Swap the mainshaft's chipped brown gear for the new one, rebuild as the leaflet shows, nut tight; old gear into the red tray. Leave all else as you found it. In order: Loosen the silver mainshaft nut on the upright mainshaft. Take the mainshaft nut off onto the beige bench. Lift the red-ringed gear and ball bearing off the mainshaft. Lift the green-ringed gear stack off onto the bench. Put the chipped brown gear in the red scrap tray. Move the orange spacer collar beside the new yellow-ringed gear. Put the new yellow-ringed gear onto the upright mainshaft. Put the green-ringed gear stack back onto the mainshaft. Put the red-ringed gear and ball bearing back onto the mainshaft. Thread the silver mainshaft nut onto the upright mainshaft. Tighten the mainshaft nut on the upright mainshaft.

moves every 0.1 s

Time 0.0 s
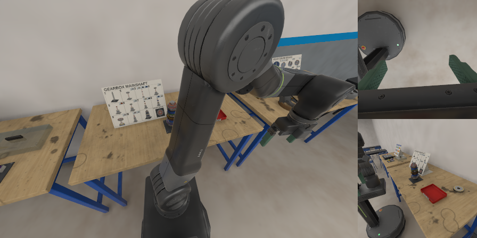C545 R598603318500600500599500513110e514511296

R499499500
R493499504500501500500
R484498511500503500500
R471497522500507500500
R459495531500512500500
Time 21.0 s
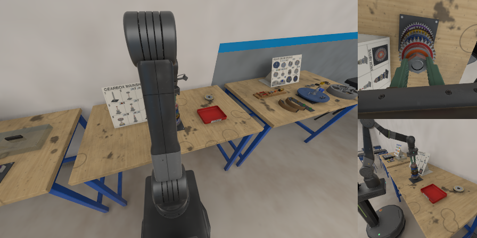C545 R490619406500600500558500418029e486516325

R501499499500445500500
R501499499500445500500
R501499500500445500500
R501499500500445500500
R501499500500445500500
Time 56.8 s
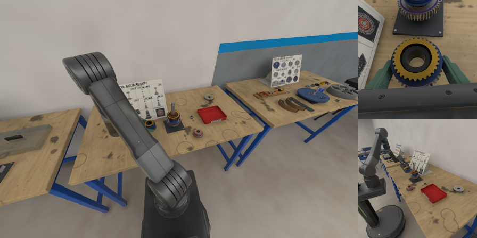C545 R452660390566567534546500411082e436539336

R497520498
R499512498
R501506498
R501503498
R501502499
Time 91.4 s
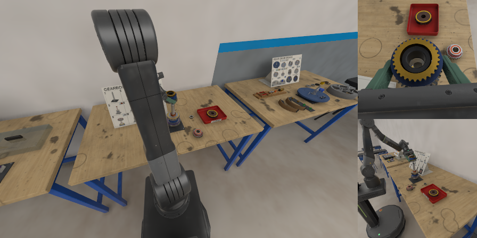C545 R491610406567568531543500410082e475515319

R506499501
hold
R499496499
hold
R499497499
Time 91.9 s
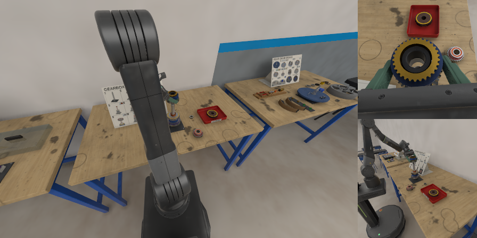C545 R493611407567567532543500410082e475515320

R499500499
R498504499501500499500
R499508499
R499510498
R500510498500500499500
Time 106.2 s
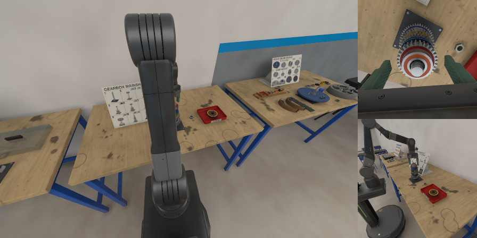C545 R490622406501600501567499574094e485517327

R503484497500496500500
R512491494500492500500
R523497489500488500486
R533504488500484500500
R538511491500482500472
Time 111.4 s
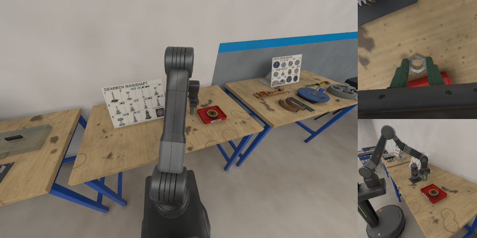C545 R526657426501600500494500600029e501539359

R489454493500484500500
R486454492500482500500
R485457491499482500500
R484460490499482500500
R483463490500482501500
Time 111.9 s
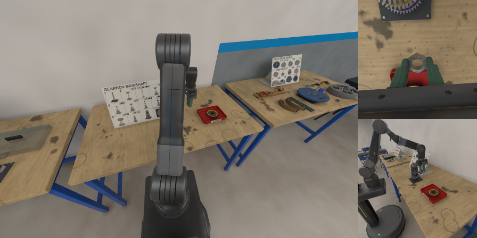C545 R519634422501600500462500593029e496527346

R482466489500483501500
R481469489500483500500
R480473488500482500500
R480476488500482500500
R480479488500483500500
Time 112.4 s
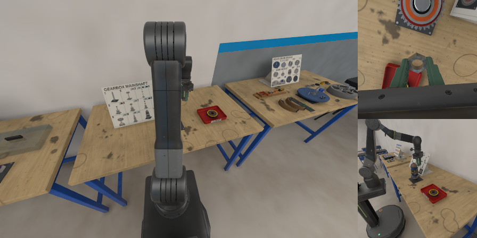C545 R509619417500600500434500575029e492520335

R479482487499483500500
R477486486499482500500
R477489486500482500500
R476494485500483500500
R476497485500485501500
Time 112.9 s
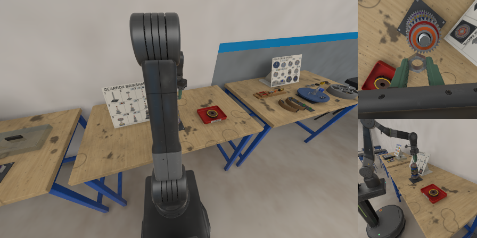C545 R497612410501600500414501551029e488516326

R480500488500488501500
R486501491500492500500
R493501495500496500500
hold
hold
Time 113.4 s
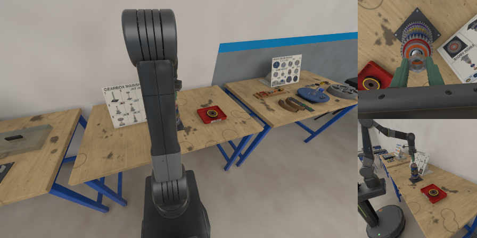C545 R490613407500600500408500539029e486515323

hold
hold
hold
R501500498
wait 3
R500500499
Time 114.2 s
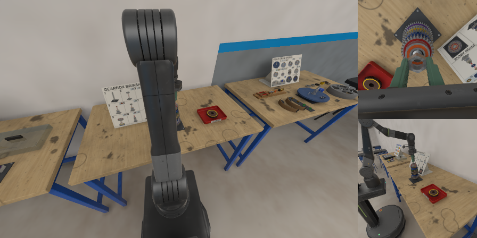C545 R491613407500600500408500539029e486515323

R500502499
R500504499
R500504499
R500504499
R500504498
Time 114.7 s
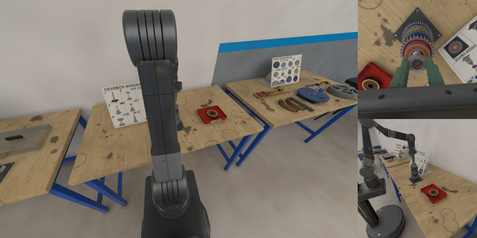C545 R491615407500600500408500539029e486515323

R500504498
R500504499
R500505499
R500505499
hold
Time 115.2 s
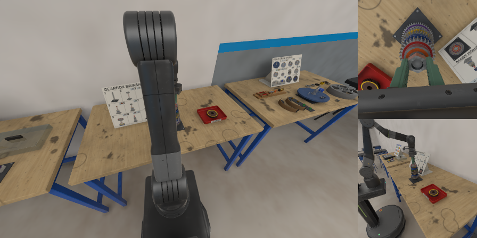C545 R490617406500600500408500539029e486516325

hold
R500501500500522500500
R501501500500545500500
R500501500500554500500
R500501500500555500500
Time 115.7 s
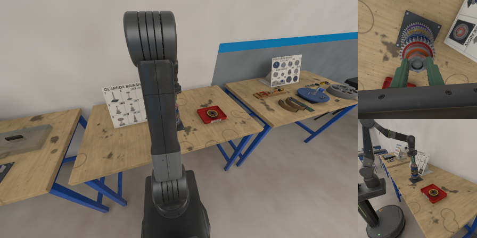C545 R491617407500600500439500579029e486516325

R500501500500555500500
R500501500500555500500
R500501500500555500500
R500501500500556500500
R500501500500556500500
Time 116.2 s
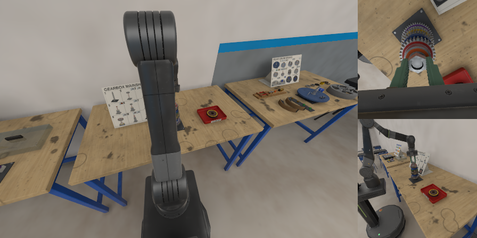C545 R491618406500600500534500594029e486516325

R500501501500555500500
R500501501500555500500
R500501501500555500500
R500501501500555500500
R500501501500556500500
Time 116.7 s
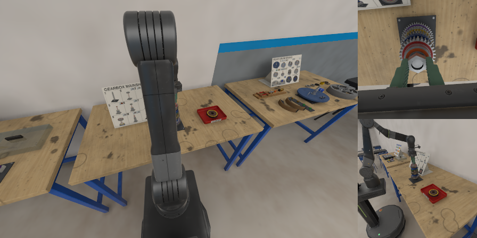C545 R490618406500600500598500522029e486516325

R501501501500556500500
R501501501500555500500
R501501501500555500500
R501501501500555500500
R501501501500555500500
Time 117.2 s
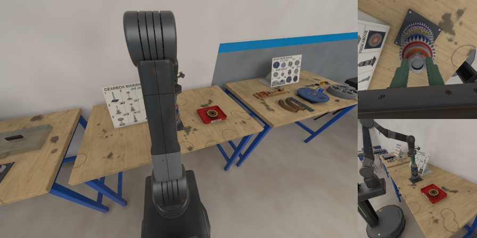C545 R490618406500600500570500429029e486516325

R501501501500555500500
R501501501500556500500
R501501501500556500500
R501501500500555500500
R502501500500555500500
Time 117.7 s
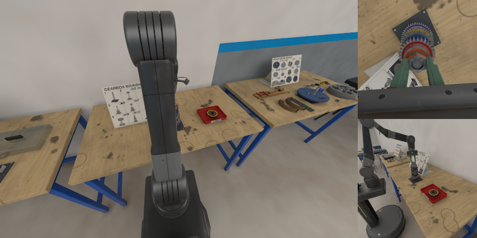C545 R490618406500600500478500403029e486516325

R502501500500555500500
R501501500500552500500
R501501500500533500500
R501501500500513500500
hold
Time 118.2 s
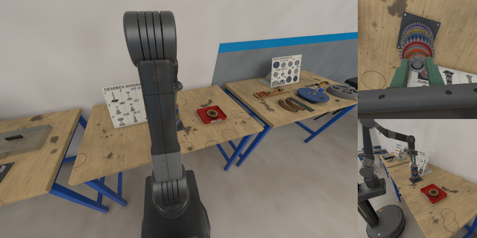C545 R490618407500600500421500439029e486516325

hold
R500500500
hold
hold
hold
R500499499
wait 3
R500499499500500500515
R500500499500500500512
hold
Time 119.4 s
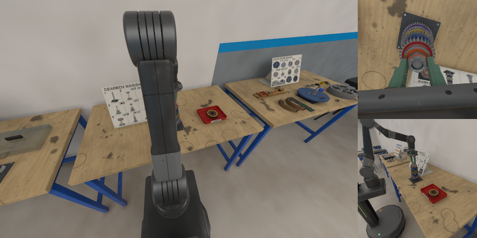C545 R490618406500600500420500440043e486516324

hold
R500499499
R501499499500486500500
R501500499500464500500
R501501499500450500500
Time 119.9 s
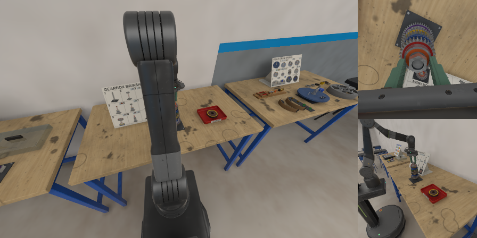C545 R490618406500600500437500422041e486516325

R500500499500446500500
R500499499500446500500
R500499499500446500500
R500499499500446500500
R500499499500445500500
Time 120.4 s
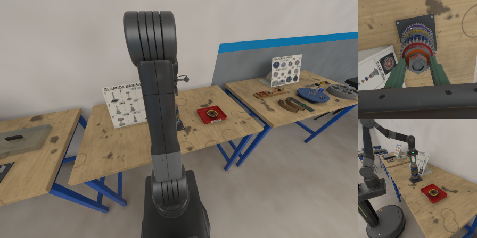C545 R490618406500600500531500405041e486516325

R500499499500445500500
R500499499500446500500
R500499499500446500500
R500499499500445500500
R501499499500445500500
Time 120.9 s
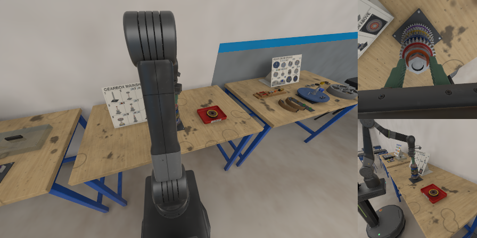C545 R490618406500600500597500476041e486516325

R501499499500446500500
R500499499500446500500
R500499499500445500500
R500500499500445500500
R500500499500446500500
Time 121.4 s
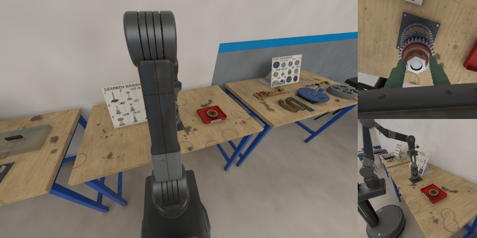C545 R491618407500600500572500569041e486516325

R500499499500446500500
R500499499500446500500
R500499499500445500500
R500499499500445500500
R500499498501446500500
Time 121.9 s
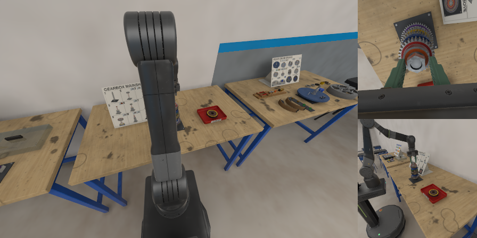C545 R491618407500600500480500598041e486516325

R500499498501446500500
R500499499500445500500
R500499500500446500500
R500499499500460500500
R500499498500481500500
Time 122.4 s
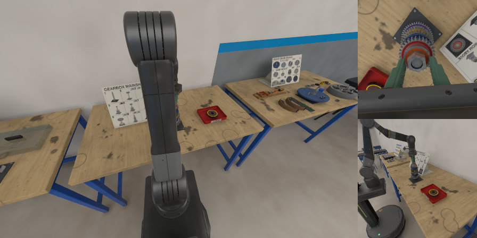C545 R490618407500600500410500543041e486516325

hold
R500500499500500500460
hold
hold
hold
hold
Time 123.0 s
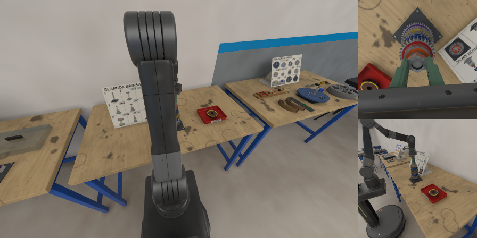C545 R490618406500600500408500539029e486516325

hold
hold
R500499499501514500500
R500499499501536500500
R500499499500550500500
R500499499500554500500
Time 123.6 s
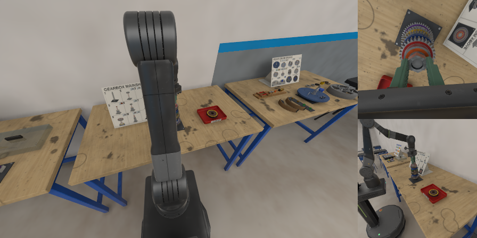C545 R491618406500600500433500574029e486516325

R500499499501554500500
R500499500500554500500
R499499500500555500500
R499499500500555499500
R499499500500554500500
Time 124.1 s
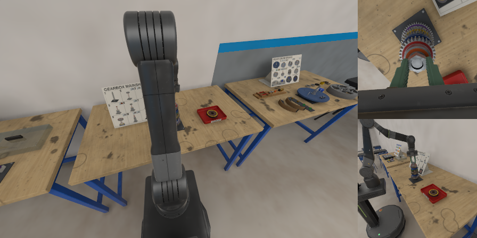C545 R491618406500600500527500596029e486516325

R499499501500554500500
R500499501500555500500
R500499501500555500500
R500499501500554499500
R500499501500554500500
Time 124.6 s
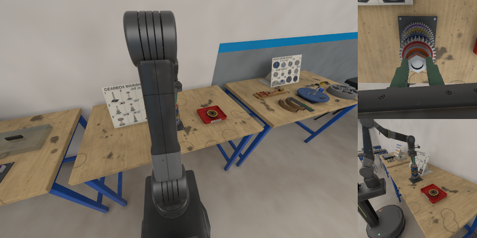C545 R491618406500600500596500529029e486516325

R500499502500555500500
R500499502500555499500
R501499502500554500500
R501499502501554500500
R501499501501555499500
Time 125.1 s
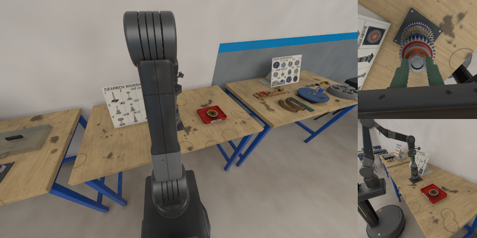C545 R490618406500600500576500435029e486516325

R501499501500555499500
R502499501500555500500
R502499501500554499500
R502499501500554499500
R502499500500555499500
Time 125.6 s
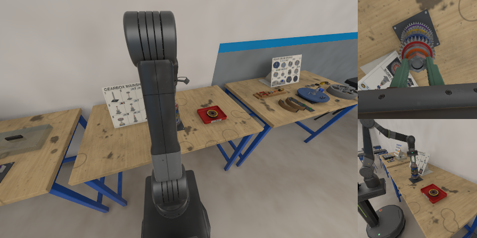C545 R490618406500600500485500401029e486516325

R502499500500555499500
R502499500500554499500
R502499500500540499500
R502499499500519500500
hold
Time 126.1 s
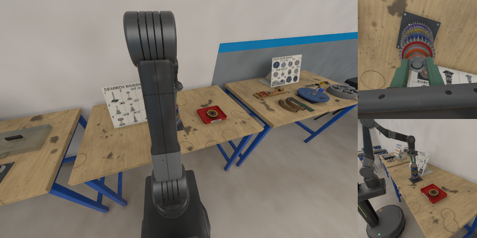C545 R490618406500600500421500439029e486516325

hold
R501499499500500499514
R501499499500500499512
hold
hold
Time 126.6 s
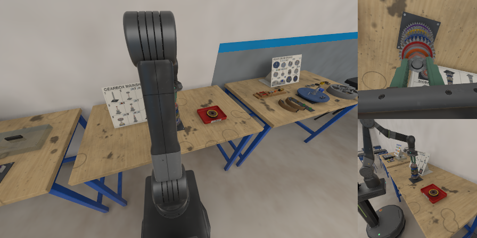C545 R490618406500600500420500440037e486516325

hold
hold
R500499499500495500500
R500499499500475500500
R501500499500456500500
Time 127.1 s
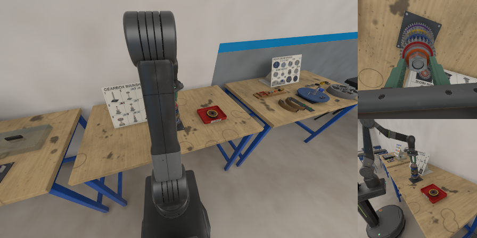C545 R490618406500600500430500429041e486516325

R500500499500447500500
R500499499500446500500
R500499499500445500500
R500499499500445500500
R500499499500446500500
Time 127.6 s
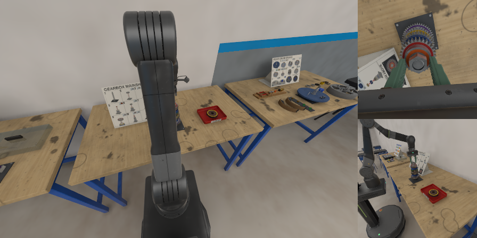C545 R490618407500600500522500402041e486516325

R500499499500446500500
R500500499500445500500
R500500499500445500500
R500499499500446500500
R501499499500446500500
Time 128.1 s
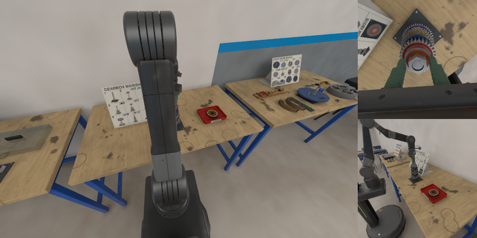C545 R490618407500600500594500466041e486516324

R501499499500446500500
R500500499500445500500
R499499499500445499500
R500499499500446499500
R500499498500446500500
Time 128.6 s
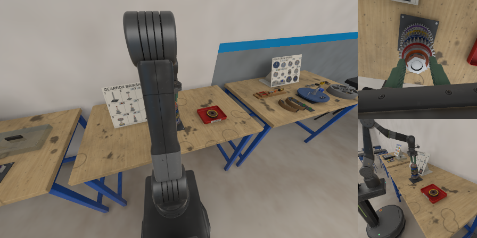C545 R490618407500600500579500561041e486516325

R500500498500445500500
R500499499500445500500
R500499499500446500500
R501499499500446500500
R500500499500446500500
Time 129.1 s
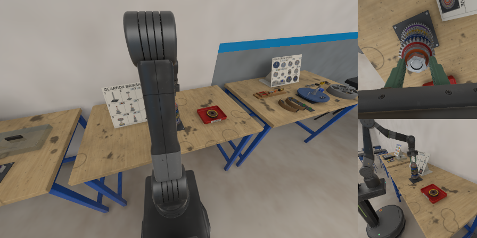C545 R491618406500600500490500600041e486516325

R500500499500445500500
R500499499500445500500
R500499499500446500500
R500499499500451500500
R500500499500470500500
